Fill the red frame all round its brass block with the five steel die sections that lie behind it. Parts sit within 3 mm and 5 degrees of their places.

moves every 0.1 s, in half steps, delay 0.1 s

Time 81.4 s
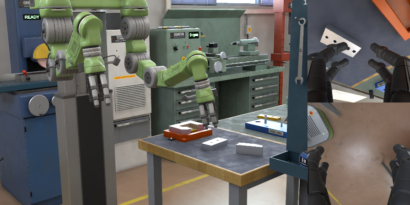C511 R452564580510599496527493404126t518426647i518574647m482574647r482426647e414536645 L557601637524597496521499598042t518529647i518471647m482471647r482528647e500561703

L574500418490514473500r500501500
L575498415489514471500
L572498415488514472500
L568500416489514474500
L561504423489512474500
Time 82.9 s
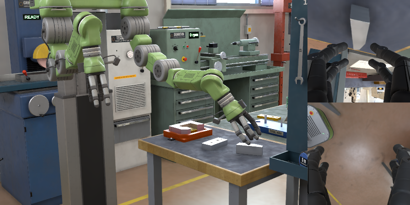C511 R452564580510599496527493404126t518426647i518574647m482574647r482426647e414536645 L588605601556579476540500592042t518529647i518471647m482471647r482529647e512551682

L497518502
L498520504
L500520503499502498500t500497500i500503500m500503500r500497500
L498516504t500491500i500509500m500509500r500492500
L498508504t500488500i500512500m500512500r500488500
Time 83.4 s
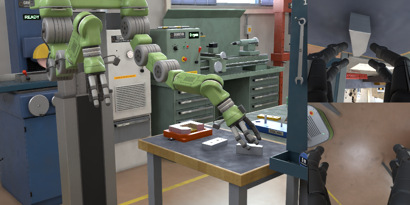C511 R452564580510599496527493404126t518426647i518574647m482574647r482426647e414536645 L588611601556579475540500592038t518527647i518473647m482473647r482527647e512552682

Lt500488500i500512500m500512500r500488500
Lt500499500i500511500m500511500r500488500
L498500501t500487494i500519492m500516493r500485493
Lt500474486i500536479m500530481r500471482
Lt500464479i500546467m500537471r500464472
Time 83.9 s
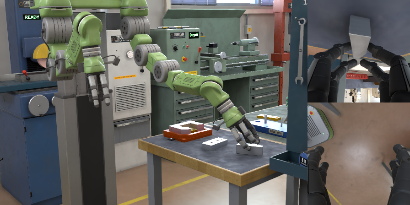C511 R452564580510599496527493404126t518426647i518574647m482574647r482426647e414536645 L588611601557579475540500592023t518520647i518482647m482493643r482507643e512552682

Li500545469m500530477r500470478
Lt500464479i500547468m500531477r500469478
Lt500464480m500531478
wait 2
L498490501
L497482502
L497462502
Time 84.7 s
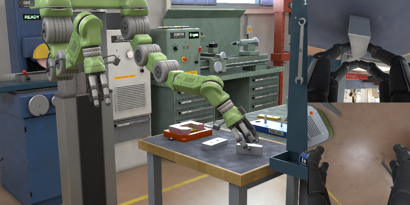C511 R452564580510599496527493404126t518426647i518574647m482574647r482426647e414536645 L588611601556579475540500591021t518519646i518482647m482496641r482505641e512552682

L496442508499496498500
L492430530499484498500
L484432558500470500500
L474442577500460500500
L462458588500454500500
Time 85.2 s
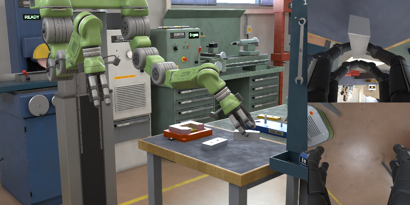C511 R452564580510599496527493404126t518426647i518574647m482574647r482426647e414536645 L586598609560579483527500596021t518519646i518482647m482496641r482505641e509554685

L452476595500452500500
L446486597500452500500
L440494599501452502500
L434494600501452502500
L428496600503452500500e468512537
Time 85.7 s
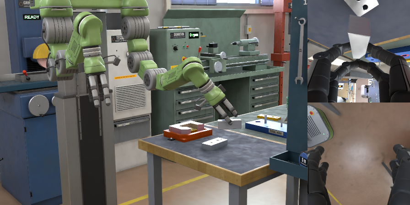C511 R452564580510599496527493404126t518426647i518574647m482574647r482426647e414536645 L573594635561579508485501599021t518519646i518482647m482496641r482505641e500562695

L424498597502452499500
L421498592502452499500
L422502587503454500500
L431506573501460502500
L443510558501468502500
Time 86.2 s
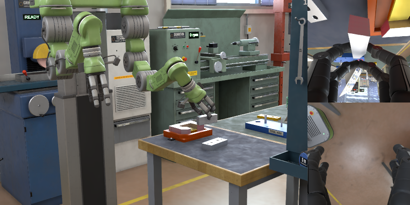C511 R452564580510599496527493404126t518426647i518574647m482574647r482426647e414536645 L553595659553579532448501585021t518519646i518482647m482496641r482505641e490566707

L464510535501480502500
L483510517
hold
L497500502
hold
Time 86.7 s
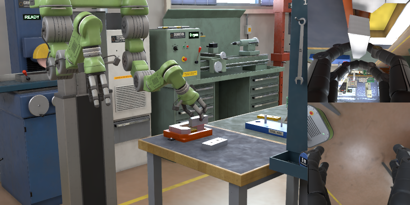C511 R452564580510599496527493404126t518426647i518574647m482574647r482426647e414536645 L546598666548579538438500579021t518519646i518482647m482496641r482505641e487566712

hold
L497496502
L497500502
L497504500
L497506500
L498506501498500501500
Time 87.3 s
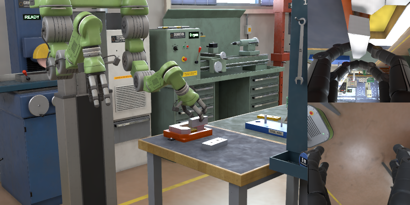C511 R452564580510599496527493404126t518426647i518574647m482574647r482426647e414536645 L546599666548579538438500579021t518519646i518482647m482496641r482505641e487567712

L498506501
L497506502
L497504502
L495506503
L494504502
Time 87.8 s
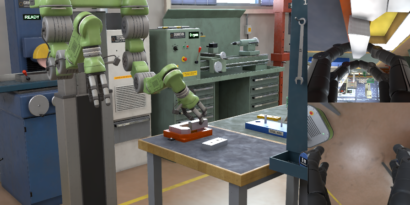C511 R452564580510599496527493404126t518426647i518574647m482574647r482426647e414536645 L546602666548579538438500578021t518519646i518482647m482496641r482505641e487568712

L492504503
L492504503
L495508503
L497506502
L498506501
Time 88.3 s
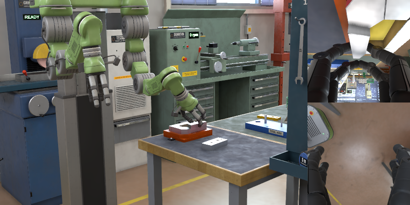C511 R452564580510599496527493404126t518426647i518574647m482574647r482426647e414536645 L545605666548579538438500578021t518519646i518482647m482496641r482505641e486570713

L498506501t500465481i500548467
L498506501
L498506501
L498506501
hold
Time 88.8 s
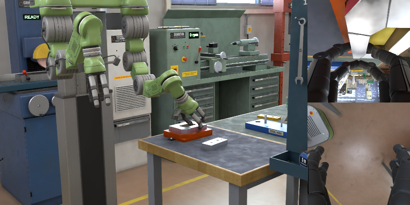C511 R452564580510599496527493404126t518426647i518574647m482574647r482426647e414536645 L545608666548579538438500578021t519519646i518482647m482496641r482505641e486571713

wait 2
L500504503500500500500t500473487i500539477m500524484r500476485
L500502503t500490497i500515495m500509496r500491496
Lt500501500i500500501m500500501r500500501
L500500503t500501500i500499500m500499500r500501500
Lt500501499i500499499m500499499r500501499
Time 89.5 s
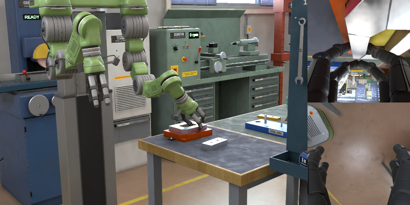C511 R452564580510599496527493404126t518426647i518574647m482574647r482426647e414536645 L545608666548579537438501578024t518520647i518480647m482495642r482506642e486571713

L500498503t500501499i500498499m500499499r500501499
L500492503t500505500i500495500m500492501r500508501
L498484504t500510500i500491500m500483503r500515503
L498472504t500507501i500493500m500483504r500516504
L500462507500498500500t500501500i500499500m500489503
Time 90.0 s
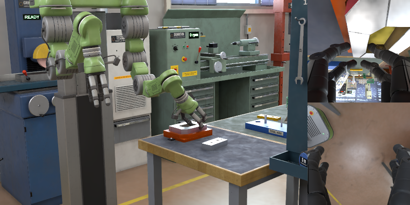C511 R452564580510599496527493404126t518426647i518574647m482574647r482426647e414536645 L545607666548579538438500578036t518526646i518475647m482486643r482514643e486571713

L507450517500492500500t500503500i500496500m500489502r500511502
L515444528500486500500t500509500i500491500m500486501r500514501
L525450539500484500500t500515501i500485500m500483501r500517501
L533460547502482499500t500513500i500486500m500485500r500515500
L541472552502482499500m500490500r500510500
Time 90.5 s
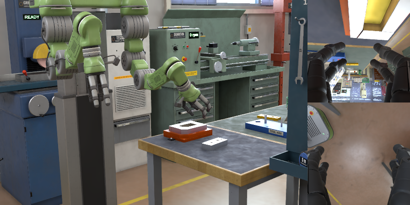C511 R452564580510599496527493404126t518426647i518574647m482574647r482426647e414536645 L548595671545579541432501573058t518538647i518464647m482465647r482535647e488564713

L544480552500484500500
L543486551500484500500
L542490549500484500500
L534494542502486499500
L527496535502488499500
